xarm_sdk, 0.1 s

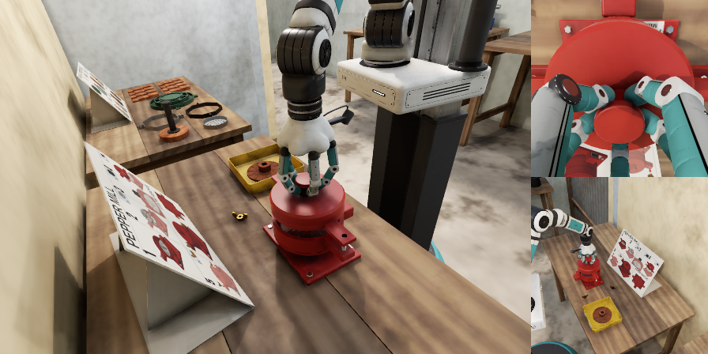R 478 353 169, 0 0 -100, 69 73 0, 30, tips 0 -21 145, 20 -6 145, 13 19 145, -14 20 146, -22 -7 146. Camera 675 816 517, -20 -82 -54, -95 30 -10
arm.set_servo_cartesian([477.8, 352.6, 168.5, -179.9, 0.0, 136.5])
arm.set_gripper_position(159)
arm.move_thumb(0.0, -21.1, 145.2)
arm.move_index(20.0, -6.3, 145.2)
arm.move_middle(13.4, 18.5, 145.4)
arm.move_ring(-13.9, 20.2, 146.2)
arm.move_little(-22.0, -7.3, 146.2)

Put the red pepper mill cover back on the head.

arm.set_servo_cartesian([477.6, 352.0, 165.3, -180.0, 0.0, 136.5])
arm.set_gripper_position(80)
arm.move_thumb(0.0, 1.2, 131.6)
arm.move_index(-9.8, 5.3, 123.2)
arm.move_middle(-7.1, -7.8, 123.4)
arm.move_ring(6.5, -9.9, 122.1)
arm.move_little(11.1, 5.5, 121.2)
